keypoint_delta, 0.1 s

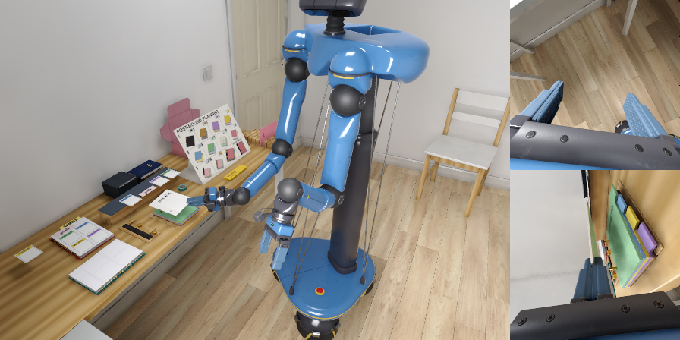R -310 848 1181, -100 9 0, 9 99 9, 2. L 17 778 777, -30 89 -35, -37 23 90, 94. Base. Camera 919, -2 51 86, 100 4 0

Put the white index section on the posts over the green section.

R501499500500505501500496500 L501499500500501501500501501 B500500500
